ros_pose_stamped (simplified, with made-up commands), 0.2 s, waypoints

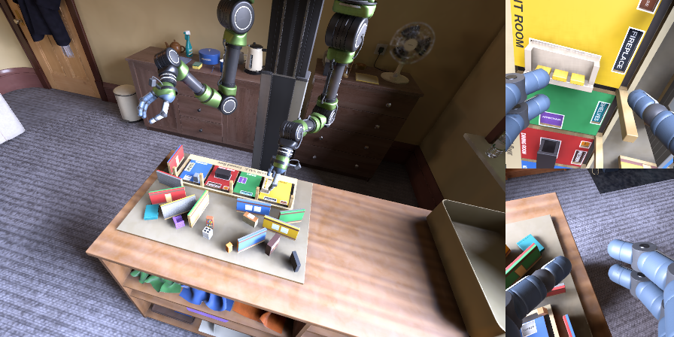R 489 -422 333, 69 -33 -64, -27 -94 20, 30, tips 0 -24 146, 12 23 147, -12 23 147. L 423 81 104, 2 -21 -98, 98 19 -2, 65, tips 0 41 145, 12 -41 147, -12 -41 147. Base. Camera 1146 147 825, -72 -15 -68, -28 96 8
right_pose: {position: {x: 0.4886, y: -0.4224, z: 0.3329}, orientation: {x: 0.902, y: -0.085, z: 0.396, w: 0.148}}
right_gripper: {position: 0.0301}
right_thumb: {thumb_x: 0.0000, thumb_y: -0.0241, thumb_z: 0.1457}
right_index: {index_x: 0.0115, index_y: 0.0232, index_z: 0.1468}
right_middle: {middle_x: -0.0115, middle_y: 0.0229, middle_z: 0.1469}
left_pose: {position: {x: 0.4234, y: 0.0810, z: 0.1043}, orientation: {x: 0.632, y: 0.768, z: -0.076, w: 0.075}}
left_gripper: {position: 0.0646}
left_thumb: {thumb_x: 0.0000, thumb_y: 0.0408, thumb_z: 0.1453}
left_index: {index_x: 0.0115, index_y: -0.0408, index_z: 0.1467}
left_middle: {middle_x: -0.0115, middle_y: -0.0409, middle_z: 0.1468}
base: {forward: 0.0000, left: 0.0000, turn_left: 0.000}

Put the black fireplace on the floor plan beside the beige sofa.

right_pose: {position: {x: 0.4892, y: -0.4224, z: 0.3327}, orientation: {x: 0.902, y: -0.085, z: 0.396, w: 0.148}}
right_gripper: {position: 0.0302}
right_thumb: {thumb_x: 0.0000, thumb_y: -0.0240, thumb_z: 0.1457}
right_index: {index_x: 0.0115, index_y: 0.0233, index_z: 0.1468}
right_middle: {middle_x: -0.0115, middle_y: 0.0230, middle_z: 0.1469}
left_pose: {position: {x: 0.4931, y: 0.1200, z: 0.1257}, orientation: {x: 0.481, y: 0.868, z: -0.072, w: 0.098}}
left_gripper: {position: 0.0431}
left_thumb: {thumb_x: 0.0000, thumb_y: 0.0287, thumb_z: 0.1453}
left_index: {index_x: 0.0115, index_y: -0.0288, index_z: 0.1467}
left_middle: {middle_x: -0.0115, middle_y: -0.0289, middle_z: 0.1468}
base: {forward: 0.0000, left: 0.0002, turn_left: 0.000}
